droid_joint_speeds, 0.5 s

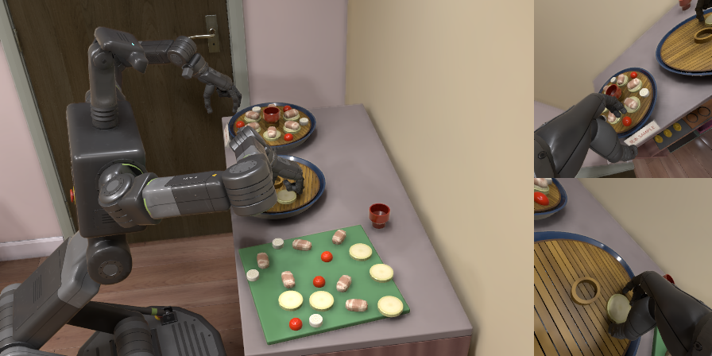R joints 123 39 -113 124 -116 70 -90, 470 -114 50, -1 0 -100, 100 3 -1, 42, tips 15 8 125, 15 86 126, 6 44 74, -10 40 66, -22 39 59. L joints 125 84 -97 132 84 -72 36, 401 296 118, -1 0 -100, -97 26 0, 62, tips 15 -8 124, 24 -85 126, 6 -86 126, -10 -40 66, -22 -39 60. Torso joints 200. Base. Camera 54 -1394 1063, 22 78 -58, 95 -31 -5

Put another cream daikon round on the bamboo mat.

[0.10, 0.28, -0.01, -0.13, 0.12, 0.09, -0.18, 0.56, 0.000, 0.000, 0.000, 0.000, 0.000, 0.000, 0.000, 0.000, 0.000, 0.000, 0.000, 0.000, 0.000, 0.000, 0.000, 0.00, 0.00, 0.00, 0.00, 0.00, 0.00, 0.00, 0.35, 0.000, 0.000, 0.000, 0.000, 0.000, 0.000, 0.000, 0.000, 0.000, 0.000, 0.000, 0.000, 0.000, 0.000, 0.000, 0.000, 0.000, 0.000, 0.000]
